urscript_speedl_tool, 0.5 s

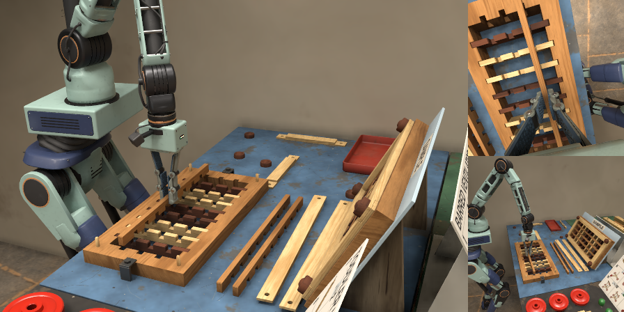R -176 589 1196, 0 100 0, -91 0 41, 11. Base. Camera 658, -1 38 92, 100 3 0

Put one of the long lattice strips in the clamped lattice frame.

speedl(in_tool([0.000, 0.000, 0.010, 0.00, 0.00, 0.01]), a=5)
rq_move(254)
set_base([0.000, 0.000, 0.000])
